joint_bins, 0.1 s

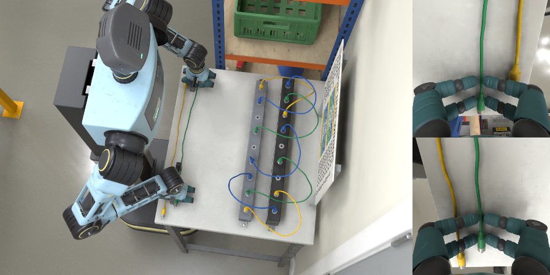R joints -39 30 -28 123 3 -76 40, 161 -183 -9, 1 0 -100, 100 -1 1, 5, tips 19 -10 108, 19 11 108, -19 13 108, -19 -13 108. L joints -48 28 -6 123 14 -71 17, 171 269 -9, 0 0 -100, -100 6 0, 5, tips 19 9 108, 19 -12 108, -19 -13 108, -19 12 108. Torso joints 881. Base. Camera 406 -585 1849, -9 32 -94, 99 14 -4

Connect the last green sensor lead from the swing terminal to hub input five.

128 128 128 128 128 128 128 0 128 129 128 128 127 128 128 128 128 128 128 128 128 128 128 128 128 128 128 0 128 127 128 128 129 128 128 128 128 128 128 128 128 128 128 128
